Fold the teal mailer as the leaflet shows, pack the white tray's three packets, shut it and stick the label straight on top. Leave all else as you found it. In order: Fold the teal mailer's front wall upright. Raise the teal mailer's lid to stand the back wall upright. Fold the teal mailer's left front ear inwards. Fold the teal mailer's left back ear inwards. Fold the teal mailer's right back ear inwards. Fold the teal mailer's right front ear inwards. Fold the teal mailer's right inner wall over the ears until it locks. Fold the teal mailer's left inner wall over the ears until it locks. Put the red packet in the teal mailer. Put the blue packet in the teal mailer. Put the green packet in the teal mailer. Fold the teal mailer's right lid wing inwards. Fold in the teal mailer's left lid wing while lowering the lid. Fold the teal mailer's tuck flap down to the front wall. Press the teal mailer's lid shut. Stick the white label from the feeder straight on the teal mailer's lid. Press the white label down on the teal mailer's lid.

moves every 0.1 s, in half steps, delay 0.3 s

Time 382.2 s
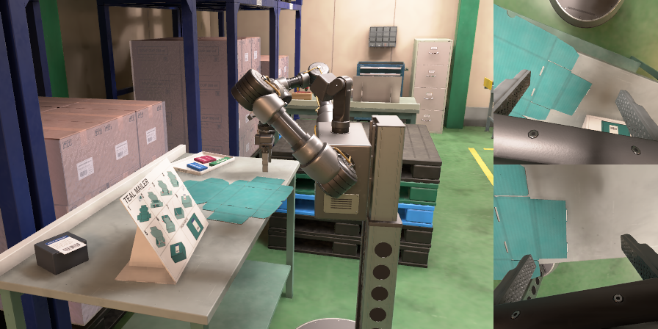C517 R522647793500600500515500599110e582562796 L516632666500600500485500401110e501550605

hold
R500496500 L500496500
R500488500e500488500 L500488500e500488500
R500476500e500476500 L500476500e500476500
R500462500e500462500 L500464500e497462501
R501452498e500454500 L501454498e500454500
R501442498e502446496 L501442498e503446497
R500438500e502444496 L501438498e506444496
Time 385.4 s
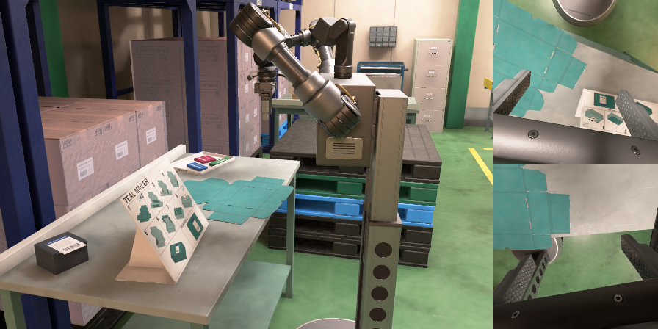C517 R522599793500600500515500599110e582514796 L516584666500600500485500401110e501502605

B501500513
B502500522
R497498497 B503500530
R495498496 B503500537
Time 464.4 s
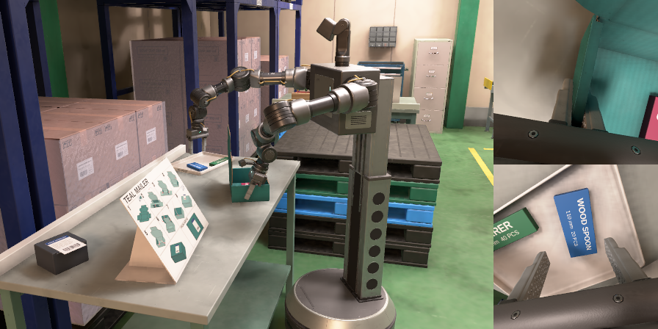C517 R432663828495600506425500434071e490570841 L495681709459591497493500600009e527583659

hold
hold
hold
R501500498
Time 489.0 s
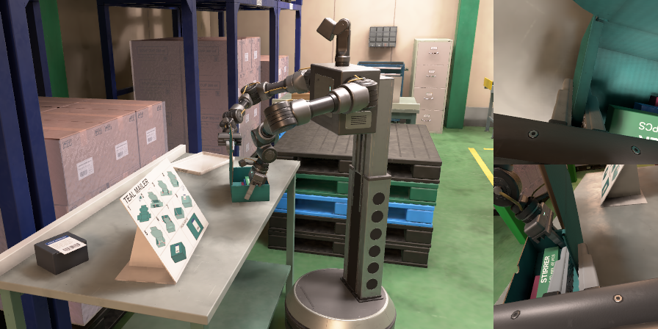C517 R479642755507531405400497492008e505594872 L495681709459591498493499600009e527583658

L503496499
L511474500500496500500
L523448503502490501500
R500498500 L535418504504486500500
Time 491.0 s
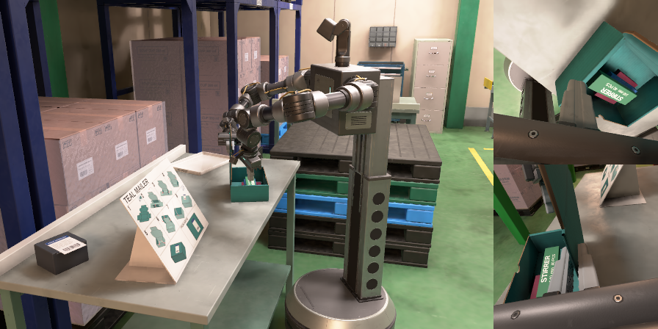C517 R479641755506531405400497492008e505594872 L500656698507592539451469581000e542571635

L473476472524468479500
L468474472519464484500
L466474473515462489500
L463472479514460493500
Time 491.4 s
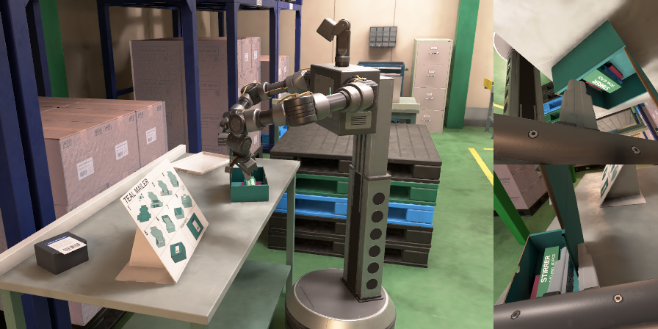C517 R479641755506531405400497492008e505594872 L497652693516581556435466567000e543574634

L461472484512458492500
L460474492511456494500
L457476500510456497500
L458478507509456499500
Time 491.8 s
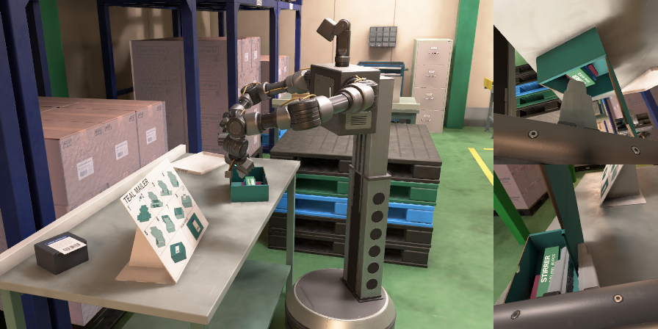C517 R479641755506531405400497492008e505594872 L489647688504573568416465542000e547576630

L457476510507456499500e527516481
L459478516507456499500
L464480524507456499500
L493492545506468500500
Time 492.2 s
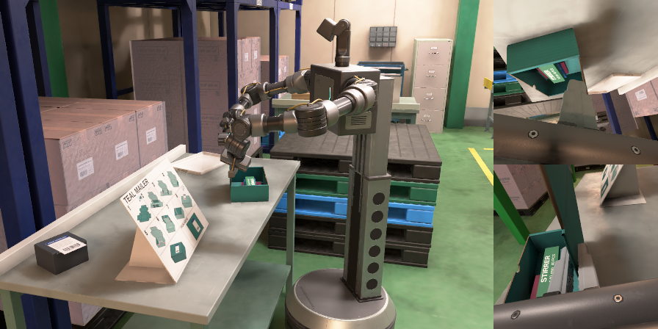C517 R479641755506531405400497492008e505594872 L482643688488570571408465518000e553581626

L523500561504482502500
L554506559502494501500
L566506551
L566506555
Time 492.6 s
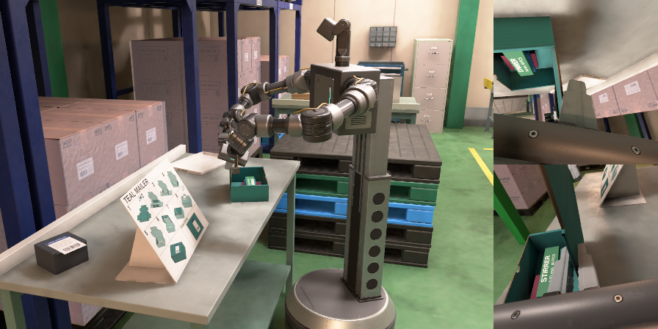C517 R479642755506531405400497492008e505594872 L478640694471567568406466494000e556585623

L557510567
L544512561
R499500497499502502500 L536514549
R509500499498502514500 L535514531
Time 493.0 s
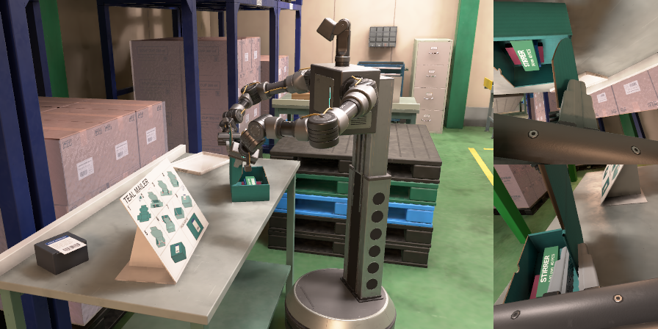C517 R479642756507532405400496491008e505593872 L489641703469567568407465492000e561588621

R524500499498502527500 L533514515e509502495
R532504500496502537500 L534516505e515502491
R535506499497502540500 L533516503e516506492
R534510501497500540500 L532520502
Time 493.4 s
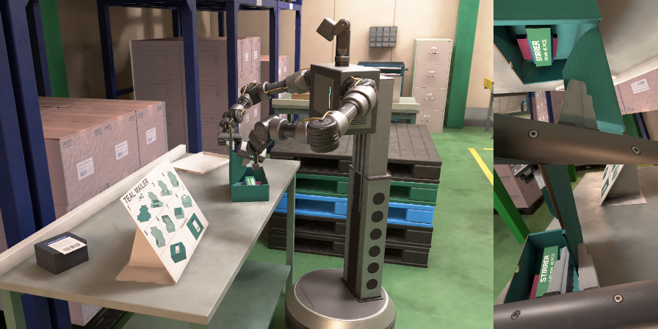C517 R480642756506531405401491491008e506594874 L495643711470567568406466492000e561591621

R532510502499500540500 L528522501
R532514502499500540500 L528524501
R530516500497500540500 L528524501
R530520500497500540500 L527526502
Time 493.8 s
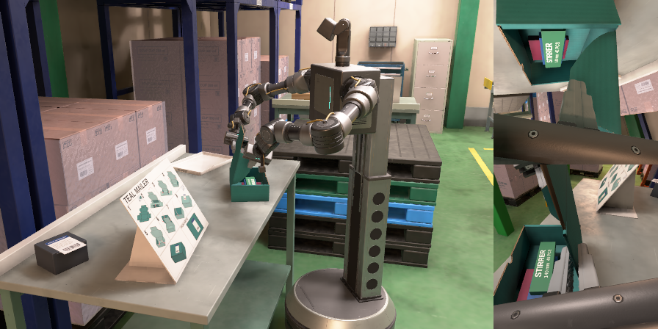C517 R487643756497529404407464493008e509597877 L502647712470567568406466493000e565592620

R530520501497500540500e514526503 L524526504
R528522501497500540500 L523528503
R525524502497500538500 L521530502
R526528500497500540500 L519532501
